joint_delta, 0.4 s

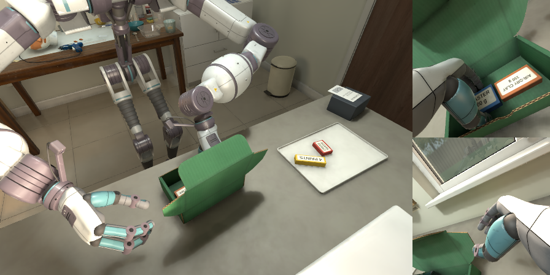R joints 67 65 -54 98 84 -18 55, 805 -292 948, 24 83 -51, 96 -27 1, 37, tips 21 29 153, 30 87 154, 6 86 155. L joints 88 28 -84 103 28 -79 77, 725 -37 807, 0 0 -100, -100 2 0, 65, tips 21 -14 153, 30 -99 155, 6 -100 154. Torso joints 455. Base. Camera 1101 -300 1420, -61 39 -69, 58 82 -5

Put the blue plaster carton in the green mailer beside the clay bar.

R500500500500500500500501t500500500 L504501505507504492498501t501498500i500500500m500496500 B500500500
